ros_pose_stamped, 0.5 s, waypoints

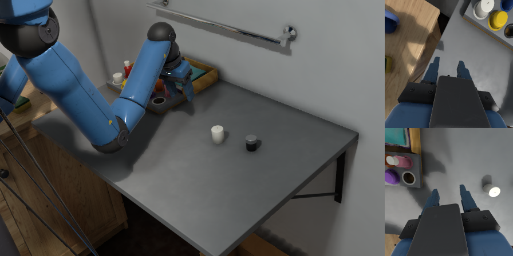R 541 -120 112, 23 4 -97, 17 -99 0, 52. L 410 290 92, 36 8 -93, 22 -98 0, 46. Base. Camera -323 -1035 846, 57 59 -57, 65 -75 -12
right_pose: {position: {x: 0.5408, y: -0.1196, z: 0.1116}, orientation: {x: -0.989, y: -0.084, z: -0.119, w: 0.012}}
right_gripper: {position: 0.0523}
left_pose: {position: {x: 0.4100, y: 0.2895, z: 0.0923}, orientation: {x: -0.976, y: -0.109, z: -0.188, w: 0.021}}
left_gripper: {position: 0.0456}
base: {forward: 0.0000, left: 0.0000, turn_left: 0.000}

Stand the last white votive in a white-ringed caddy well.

right_pose: {position: {x: 0.5220, y: -0.2661, z: 0.0681}, orientation: {x: -0.990, y: 0.055, z: -0.129, w: -0.009}}
left_pose: {position: {x: 0.4100, y: 0.2895, z: 0.0922}, orientation: {x: -0.976, y: -0.109, z: -0.188, w: 0.021}}
base: {forward: 0.0001, left: 0.0002, turn_left: 0.000}
